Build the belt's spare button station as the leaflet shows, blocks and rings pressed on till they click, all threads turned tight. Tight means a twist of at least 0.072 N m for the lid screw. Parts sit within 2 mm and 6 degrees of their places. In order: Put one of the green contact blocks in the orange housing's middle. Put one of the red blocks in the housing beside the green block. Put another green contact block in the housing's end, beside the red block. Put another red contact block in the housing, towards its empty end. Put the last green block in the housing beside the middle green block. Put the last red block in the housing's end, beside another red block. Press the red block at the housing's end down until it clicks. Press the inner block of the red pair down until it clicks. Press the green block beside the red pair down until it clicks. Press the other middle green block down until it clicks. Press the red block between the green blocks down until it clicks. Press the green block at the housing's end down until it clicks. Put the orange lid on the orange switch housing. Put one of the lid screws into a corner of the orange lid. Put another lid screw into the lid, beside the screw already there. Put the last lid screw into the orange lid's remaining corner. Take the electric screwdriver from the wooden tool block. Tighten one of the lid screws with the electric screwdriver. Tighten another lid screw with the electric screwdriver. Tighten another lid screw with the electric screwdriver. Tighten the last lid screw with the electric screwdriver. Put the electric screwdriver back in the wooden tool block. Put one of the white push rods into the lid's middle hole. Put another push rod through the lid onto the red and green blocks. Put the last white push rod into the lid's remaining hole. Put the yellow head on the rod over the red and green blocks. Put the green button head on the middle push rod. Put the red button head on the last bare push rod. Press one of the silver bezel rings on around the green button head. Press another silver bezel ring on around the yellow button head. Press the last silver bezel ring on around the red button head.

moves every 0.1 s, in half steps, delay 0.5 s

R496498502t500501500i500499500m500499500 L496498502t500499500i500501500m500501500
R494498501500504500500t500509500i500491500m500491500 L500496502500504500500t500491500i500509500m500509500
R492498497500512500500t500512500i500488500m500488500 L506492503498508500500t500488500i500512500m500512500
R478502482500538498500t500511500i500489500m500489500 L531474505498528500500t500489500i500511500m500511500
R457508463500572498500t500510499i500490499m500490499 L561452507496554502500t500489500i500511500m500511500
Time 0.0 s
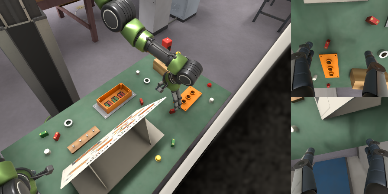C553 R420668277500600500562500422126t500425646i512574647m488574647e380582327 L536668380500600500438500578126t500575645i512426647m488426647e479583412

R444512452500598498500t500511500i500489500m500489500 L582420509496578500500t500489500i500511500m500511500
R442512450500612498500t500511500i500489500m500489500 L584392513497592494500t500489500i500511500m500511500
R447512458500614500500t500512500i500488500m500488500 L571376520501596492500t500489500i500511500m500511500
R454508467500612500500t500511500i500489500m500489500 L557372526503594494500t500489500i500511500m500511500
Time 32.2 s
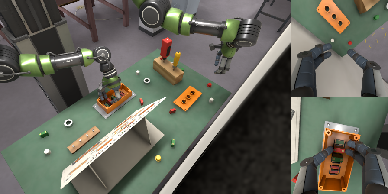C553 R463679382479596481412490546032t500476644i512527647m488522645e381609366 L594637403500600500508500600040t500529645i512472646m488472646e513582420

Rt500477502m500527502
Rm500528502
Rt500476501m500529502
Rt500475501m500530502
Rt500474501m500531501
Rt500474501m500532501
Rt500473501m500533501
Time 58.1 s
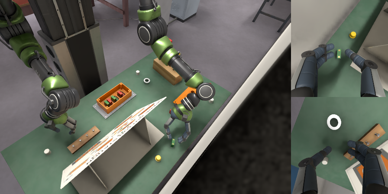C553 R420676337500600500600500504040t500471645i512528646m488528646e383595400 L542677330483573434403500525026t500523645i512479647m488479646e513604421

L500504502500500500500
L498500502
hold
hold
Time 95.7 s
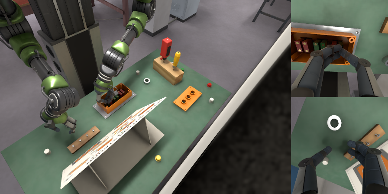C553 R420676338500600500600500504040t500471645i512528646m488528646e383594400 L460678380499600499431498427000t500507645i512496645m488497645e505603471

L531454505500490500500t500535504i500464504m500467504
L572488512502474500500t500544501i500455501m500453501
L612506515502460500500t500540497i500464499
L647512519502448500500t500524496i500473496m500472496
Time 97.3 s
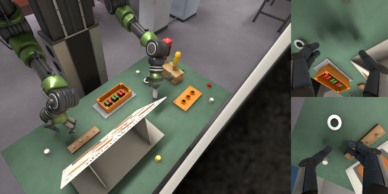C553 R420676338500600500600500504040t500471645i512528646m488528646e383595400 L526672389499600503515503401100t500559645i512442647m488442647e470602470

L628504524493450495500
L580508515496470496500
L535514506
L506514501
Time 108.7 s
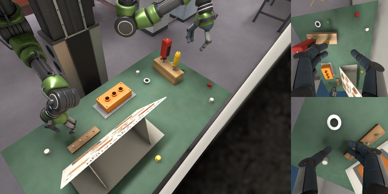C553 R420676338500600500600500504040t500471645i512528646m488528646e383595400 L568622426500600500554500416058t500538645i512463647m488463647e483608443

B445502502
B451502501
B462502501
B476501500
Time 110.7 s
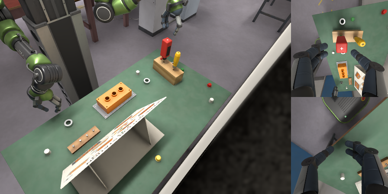C553 R406676361500600501595499531029t500477645i512522646m488523647e356600416 L539622456500600500554500416058t500538645i512463647m488463647e455608471

R623500450503428494500t500503499i500498499m500498499
R600500458501440494500t500501500i500498500m500498500
R560506475t500502499
R523512489t500502500i500498500
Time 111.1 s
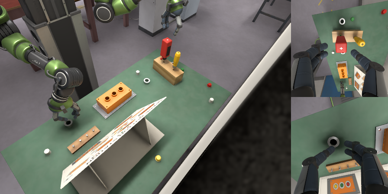C553 R428677352501600504573496568023t500480645i512520646m488520646e368606403 L539622456500600500554500416058t500538645i512463647m488463647e455608471

R500512500t500500501i500499500
Rt500502500i500498500m500499500
Rt500499500i500500501
R498500500t500499500
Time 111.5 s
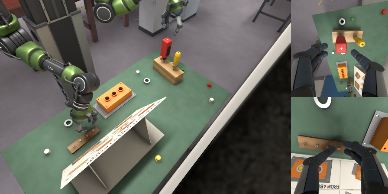C553 R449677343502600507539493592019t500482645i512518646m488518646e380608396 L540622456500600500554500416058t500538645i512463647m488463647e455608471

Ri500501500
hold
hold
hold
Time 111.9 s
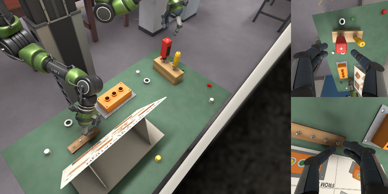C553 R450679343503600507536493593017t500483645i512516646m488517646e380608396 L539622456500600500554500416058t500538645i512463647m488463647e455608471

hold
hold
hold
R496498502
hold
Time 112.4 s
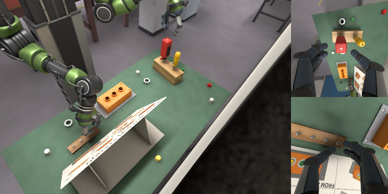C553 R450679343503600507536493593018t500482645i512517647m488517646e380608396 L540622456500600500554500416058t500538645i512463647m488463647e455608471

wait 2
R500510498
R500522496
R500530496
R498530498
R498522500
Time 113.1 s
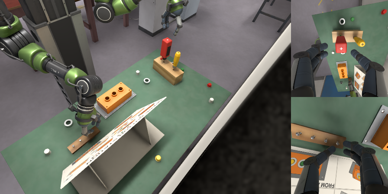C553 R450679343503600507536493593018t500482645i512517647m488517646e380608396 L540622456500600500554500416058t500538645i512463647m488463647e455608471

hold
hold
hold
Rt500503500i500496500m500497500
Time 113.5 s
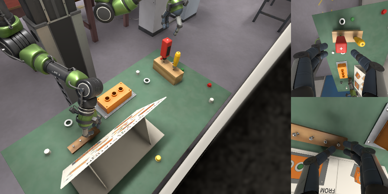C553 R450683342503600507537493593018t500482645i512517647m488517646e381608395 L540622456500600500554500416058t500538645i512463647m488463647e455608471

Rt500504500i500495500m500496500
hold
Rt500504500i500495500m500496500
Rt500504500m500496500
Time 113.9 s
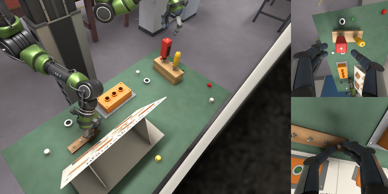C553 R450684342503600506537493593017t500482645i512517647m488516646e381608395 L539622456500600500554500416058t500538645i512463647m488463647e455608471

Rt500499500i500499500m500501500
Rt500502499i500498499m500498499
Rt500502499i500497499
hold
hold
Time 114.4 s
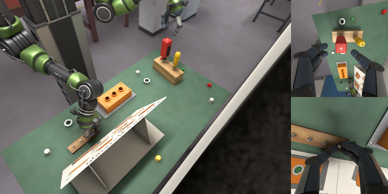C553 R450684342503600506537493593009t500486645i512512647m488512646e381609395 L539622456500600500554500416058t500538645i512463647m488463647e455608471

R496488500m500499500
R498476500t500501500
R500454504500498500500
R510440513500494500500
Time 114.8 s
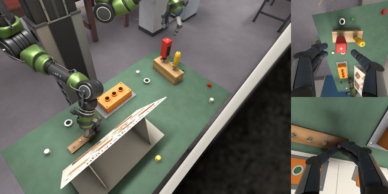C553 R450684342503600507536493593005t500488644i512510646m488511646e381609395 L540622456500600500554500416058t500538645i512463647m488463647e455608471

R526450537500484500500
R548468565500472500500
R571474595500460500500
R587468613500452500500
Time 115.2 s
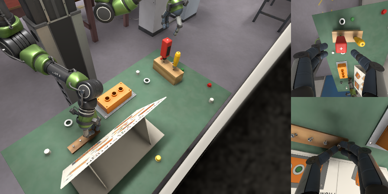C553 R450682342503600507537493593004t500488644i512509646m488510645e381608396 L540622456500600500554500416058t500538645i512463647m488463647e455608471

R592464620500446498500
R590466623502444498500
R587470623502442500500
R583472625502444500500
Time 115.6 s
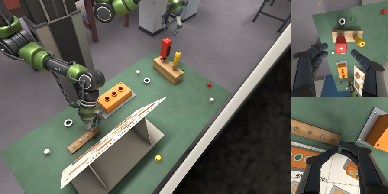C553 R455675349502600507526493596004t500488644i512509646m488509645e380608394 L539622456500600500554500416058t500538645i512463647m488463647e455608471

R581474628502450500500
R575474626502458500500
R562480606502468500500
R545488579502478500500
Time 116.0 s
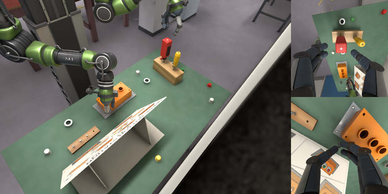C553 R471669369500600506495494600004t500488644i512509646m488509645e386609391 L540622456500600500554500416058t500538645i512463647m488463647e455608471

R523506544
R508520517
R498520500
hold
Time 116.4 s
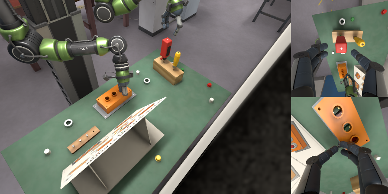C553 R485665391497600506467494594004t500488644i512509646m488509645e396609392 L540622456500600500554500416058t500538645i512463647m488463647e455608471

hold
hold
hold
hold
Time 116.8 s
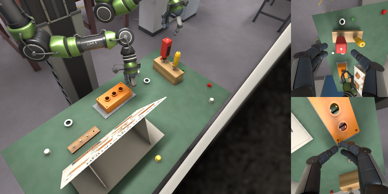C553 R490666399497600506460493591004t500488644i512509646m488509645e400608393 L540622456500600500554500416058t500538645i512463647m488463647e455608471

hold
R498508500502500502500
R498516500502500504500
R498518500
R498516500
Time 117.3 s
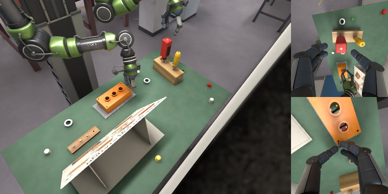C553 R490667398497600507460493591004t500488644i512509646m488509645e400608393 L540622456500600500554500416058t500538645i512463647m488463647e455608471

R498514500
R498514500
R496512500i500499500
R496512500
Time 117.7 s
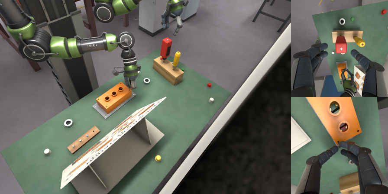C553 R490669398495600508460491591004t500488644i512509646m488509645e400608393 L540622456500600500554500416058t500538645i512463647m488463647e455608471

hold
Ri500498499
hold
hold
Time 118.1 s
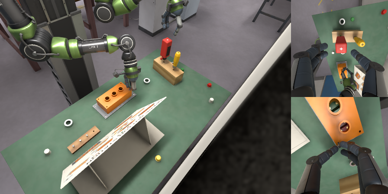C553 R490672398495600508460491591004t500488644i512510646m488509645e401608394 L540622456500600500554500416058t500538645i512463647m488463647e455608471

Ri500499500
Rt500501500i500501500
Rt500498500i500502500m500502500
Rt500497500i500503500m500503500
